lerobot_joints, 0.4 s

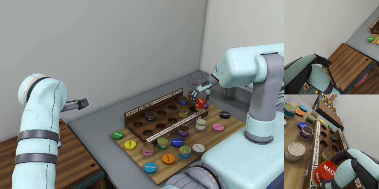R joints 37 70 -19 89 122 -85 -15, 509 -361 112, -1 0 -100, 58 82 0, 46, tips 12 10 104, 18 69 105, 4 70 105. L joints -4 100 52 109 135 -111 63, 372 418 385, 0 0 -100, -100 0 0, 81, tips 13 10 103, 18 -89 104, 3 -90 105. Torso joints 255. Base. Camera -175 517 810, 69 -50 -52, -60 -80 -2
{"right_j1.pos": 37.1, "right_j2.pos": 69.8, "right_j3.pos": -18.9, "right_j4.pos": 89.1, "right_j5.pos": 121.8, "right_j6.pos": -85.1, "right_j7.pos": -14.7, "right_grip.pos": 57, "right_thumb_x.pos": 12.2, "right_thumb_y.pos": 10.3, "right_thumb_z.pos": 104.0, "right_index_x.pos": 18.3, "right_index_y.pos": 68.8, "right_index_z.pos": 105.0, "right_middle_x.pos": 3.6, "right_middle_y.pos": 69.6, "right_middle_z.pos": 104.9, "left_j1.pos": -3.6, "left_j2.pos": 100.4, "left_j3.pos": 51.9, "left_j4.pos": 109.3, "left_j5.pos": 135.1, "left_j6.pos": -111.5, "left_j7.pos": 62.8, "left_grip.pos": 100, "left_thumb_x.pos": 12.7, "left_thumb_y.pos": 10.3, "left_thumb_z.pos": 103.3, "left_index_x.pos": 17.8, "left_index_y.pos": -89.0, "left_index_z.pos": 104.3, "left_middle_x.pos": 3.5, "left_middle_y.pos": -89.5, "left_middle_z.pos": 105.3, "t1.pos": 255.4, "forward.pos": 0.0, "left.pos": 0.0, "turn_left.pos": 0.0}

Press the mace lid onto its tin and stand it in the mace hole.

{"right_j1.pos": 42.2, "right_j2.pos": 64.3, "right_j3.pos": -21.9, "right_j4.pos": 80.8, "right_j5.pos": 116.6, "right_j6.pos": -84.1, "right_j7.pos": -15.7, "right_grip.pos": 39, "right_thumb_x.pos": 15.7, "right_thumb_y.pos": 44.1, "right_thumb_z.pos": 94.5, "right_index_x.pos": 17.0, "right_index_y.pos": 45.5, "right_index_z.pos": 100.3, "right_middle_x.pos": 4.2, "right_middle_y.pos": 57.8, "right_middle_z.pos": 102.7, "left_j1.pos": -3.6, "left_j2.pos": 100.1, "left_j3.pos": 52.2, "left_j4.pos": 109.5, "left_j5.pos": 135.3, "left_j6.pos": -112.0, "left_j7.pos": 63.1, "left_grip.pos": 100, "left_thumb_x.pos": 12.7, "left_thumb_y.pos": 10.3, "left_thumb_z.pos": 103.3, "left_index_x.pos": 17.8, "left_index_y.pos": -89.0, "left_index_z.pos": 104.3, "left_middle_x.pos": 3.5, "left_middle_y.pos": -89.5, "left_middle_z.pos": 105.3, "t1.pos": 255.5, "forward.pos": 0.2, "left.pos": 0.0, "turn_left.pos": 0.0}
